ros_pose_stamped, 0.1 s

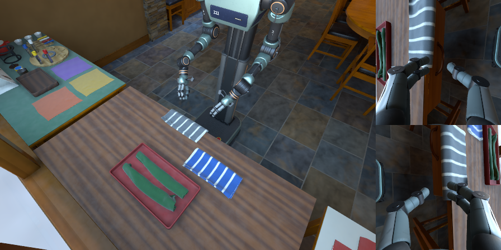R 384 -96 845, 53 44 -72, 81 0 59, 35, tips 0 -27 145, 12 25 146, -12 25 147. L 379 146 846, 55 -36 -75, -81 0 -59, 35, tips 0 26 146, 12 -25 147, -12 -25 147. Base. Camera 1102 500 1724, -49 -38 -78, -62 79 0
right_pose: {position: {x: 0.3841, y: -0.0956, z: 0.8454}, orientation: {x: 0.603, y: 0.706, z: 0.366, w: 0.061}}
right_gripper: {position: 0.0351}
right_thumb: {thumb_x: 0.0000, thumb_y: -0.0270, thumb_z: 0.1452}
right_index: {index_x: 0.0115, index_y: 0.0251, index_z: 0.1465}
right_middle: {middle_x: -0.0115, middle_y: 0.0253, middle_z: 0.1465}
left_pose: {position: {x: 0.3787, y: 0.1464, z: 0.8465}, orientation: {x: -0.621, y: 0.701, z: -0.338, w: 0.092}}
left_gripper: {position: 0.0345}
left_thumb: {thumb_x: 0.0000, thumb_y: 0.0264, thumb_z: 0.1455}
left_index: {index_x: 0.0115, index_y: -0.0251, index_z: 0.1470}
left_middle: {middle_x: -0.0115, middle_y: -0.0254, middle_z: 0.1466}
base: {forward: 0.0000, left: 0.0000, turn_left: 0.000}

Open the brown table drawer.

right_pose: {position: {x: 0.3896, y: -0.0957, z: 0.8429}, orientation: {x: 0.604, y: 0.706, z: 0.365, w: 0.059}}
right_gripper: {position: 0.0350}
right_thumb: {thumb_x: 0.0000, thumb_y: -0.0266, thumb_z: 0.1458}
right_index: {index_x: 0.0115, index_y: 0.0252, index_z: 0.1464}
left_pose: {position: {x: 0.3841, y: 0.1463, z: 0.8440}, orientation: {x: -0.622, y: 0.701, z: -0.337, w: 0.090}}
left_gripper: {position: 0.0346}
left_index: {index_x: 0.0115, index_y: -0.0251, index_z: 0.1469}
left_middle: {middle_x: -0.0115, middle_y: -0.0250, middle_z: 0.1466}
base: {forward: -0.0062, left: -0.0001, turn_left: 0.000}
